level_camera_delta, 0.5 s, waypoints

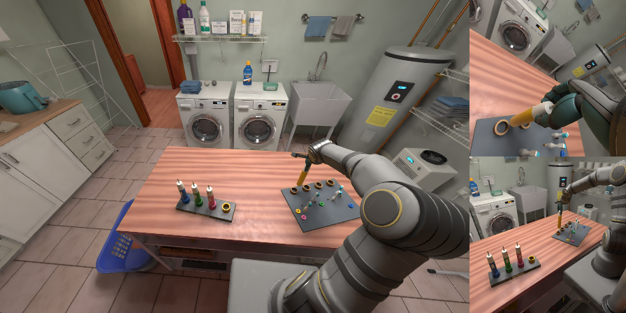R 332 527 490, 1 100 0, 51 0 86, 21, tips 13 23 105, 20 56 105, 5 56 106. Base. Camera 724, 0 68 73, 100 0 0

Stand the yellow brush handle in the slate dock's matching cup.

R407500475499412501485t500508498i500498500m500496499
